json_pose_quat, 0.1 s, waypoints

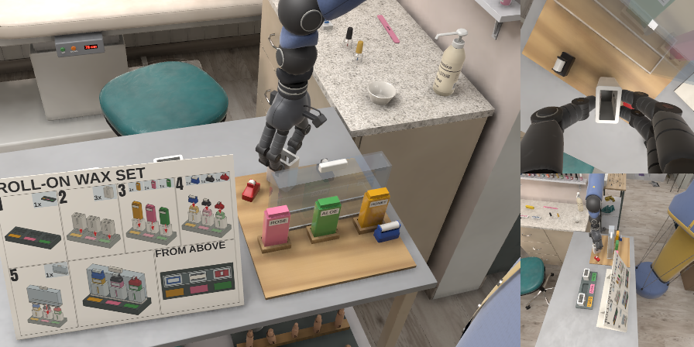R 723 -229 957, 0 2 -100, -7 100 2, 33, tips 0 -28 176, 15 28 178, -15 28 178. Base. Camera 119 511 1831, 48 -53 -70, -71 -71 5
{"arm": {"position": [0.723, -0.229, 0.957], "rotation": [0.001, -0.036, 0.999, 0.011], "gripper": 0.033, "thumb": [0.000, -0.028, 0.176], "index": [0.015, 0.028, 0.178], "middle": [-0.015, 0.028, 0.178]}, "base": [0.000, 0.000, 0.000]}

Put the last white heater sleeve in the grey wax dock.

{"arm": {"position": [0.736, -0.209, 1.014], "gripper": 0.019, "thumb": [0.000, -0.008, 0.169], "index": [0.015, 0.012, 0.173], "middle": [-0.015, 0.012, 0.173]}, "base": [0.000, 0.000, 0.001]}
